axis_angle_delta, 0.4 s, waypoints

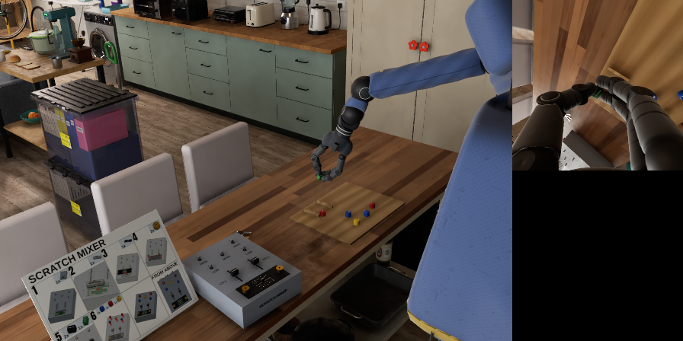R 830 -445 145, 35 17 -92, -86 -34 -39, 2, tips 0 -14 175, 15 6 176, -15 15 178. Base. Camera -264 1044 1087, 62 -64 -45, -74 -68 -5

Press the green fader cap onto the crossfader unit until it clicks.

position: -3.7 10.6 2.4; rotation: 0.20 -0.77 0.60 28.0; gripper: 0.0; thumb: 0.0 0.5 -0.2; index: 0.0 0.0 -0.1; middle: 0.0 -0.7 -0.3
